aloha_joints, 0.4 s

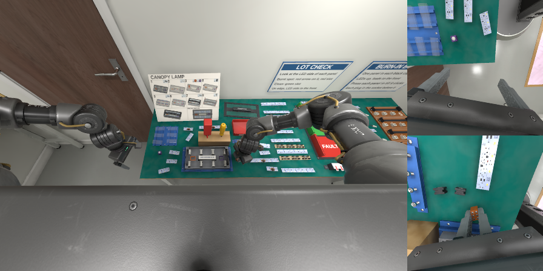R joints 68 26 -122 101 -51 -27 51, 378 -205 22, 0 0 -100, -94 -35 0, 15. L joints 84 54 -123 124 -59 -24 -131, 351 350 143, 0 0 -100, -97 26 0, 110. Torso joints 865. Base. Camera 115 0 782, 48 0 -88, 0 -100 0
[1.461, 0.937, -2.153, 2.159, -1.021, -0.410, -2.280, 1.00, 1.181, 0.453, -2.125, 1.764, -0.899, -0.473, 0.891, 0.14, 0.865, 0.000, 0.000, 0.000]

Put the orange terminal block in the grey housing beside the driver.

[1.460, 0.938, -2.153, 2.158, -1.019, -0.410, -2.283, 1.00, 1.270, 0.450, -2.121, 1.886, -0.980, -0.459, 1.017, 0.08, 0.865, 0.000, 0.000, 0.000]
